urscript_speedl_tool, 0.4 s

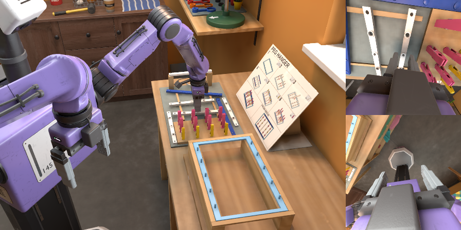R -191 486 477, 0 100 0, -51 0 -86, 94. L 89 854 1189, 1 100 0, 6 0 -100, 30. Base. Camera 910, -1 60 80, 100 2 0

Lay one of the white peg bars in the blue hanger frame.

speedl(in_tool([0.000, 0.000, 0.000, 0.00, 0.00, 0.00]), a=5) # right
rq_move(0) # right
speedl(in_tool([-0.002, 0.002, 0.040, 0.00, 0.00, -0.02]), a=5) # left
rq_move(173) # left
set_base([0.000, 0.000, 0.000])
